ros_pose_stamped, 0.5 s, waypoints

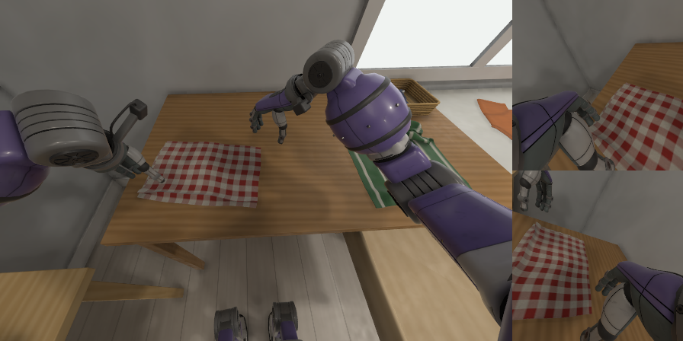R 537 -80 930, 0 0 -100, 67 75 0, 68, tips 15 5 125, 21 88 125, 4 88 125, -12 89 122. L 438 227 922, 6 -24 -97, -61 -78 15, 68, tips 15 -5 124, 21 -88 125, 4 -88 125, -13 -89 122. Base. Head -6 54. Camera 171 -8 1261, 59 -6 -81, -10 -99 0
right_pose: {position: {x: 0.5369, y: -0.0801, z: 0.9301}, orientation: {x: 0.356, y: 0.934, z: -0.002, w: 0.001}}
right_gripper: {position: 0.0682}
right_thumb: {thumb_x: 0.0149, thumb_y: 0.0052, thumb_z: 0.1248}
right_index: {index_x: 0.0211, index_y: 0.0883, index_z: 0.1255}
right_middle: {middle_x: 0.0039, middle_y: 0.0884, middle_z: 0.1251}
right_ring: {ring_x: -0.0123, ring_y: 0.0892, ring_z: 0.1220}
left_pose: {position: {x: 0.4383, y: 0.2271, z: 0.9222}, orientation: {x: 0.941, y: -0.315, z: 0.066, w: 0.104}}
left_gripper: {position: 0.0677}
left_thumb: {thumb_x: 0.0152, thumb_y: -0.0054, thumb_z: 0.1241}
left_index: {index_x: 0.0212, index_y: -0.0881, index_z: 0.1255}
left_middle: {middle_x: 0.0039, middle_y: -0.0881, middle_z: 0.1254}
left_ring: {ring_x: -0.0125, ring_y: -0.0889, ring_z: 0.1219}
base: {forward: 0.0000, left: 0.0000, turn_left: 0.000}
head: {pan: -0.105, tilt: 0.942}

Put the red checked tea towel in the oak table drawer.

right_pose: {position: {x: 0.6093, y: 0.0968, z: 0.8570}, orientation: {x: 0.112, y: 0.994, z: -0.002, w: -0.001}}
right_thumb: {thumb_x: 0.0148, thumb_y: 0.0048, thumb_z: 0.1248}
right_ring: {ring_x: -0.0123, ring_y: 0.0893, ring_z: 0.1220}
left_pose: {position: {x: 0.4382, y: 0.1506, z: 0.8569}, orientation: {x: 0.972, y: -0.235, z: 0.006, w: 0.013}}
left_gripper: {position: 0.0678}
left_thumb: {thumb_x: 0.0151, thumb_y: -0.0054, thumb_z: 0.1241}
left_middle: {middle_x: 0.0039, middle_y: -0.0883, middle_z: 0.1251}
left_ring: {ring_x: -0.0125, ring_y: -0.0884, ring_z: 0.1218}
base: {forward: 0.0001, left: 0.0000, turn_left: 0.000}
head: {pan: -0.106, tilt: 0.942}
